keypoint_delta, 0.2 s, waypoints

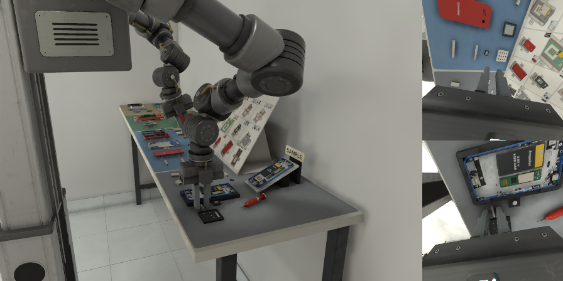R -27 412 772, 0 100 0, 93 0 37, 17. L -95 297 1142, 31 94 15, 88 -34 32, 15. Base. Camera 430, 0 29 96, 100 0 0

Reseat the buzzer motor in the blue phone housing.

R496500498 L500500500 B500500500
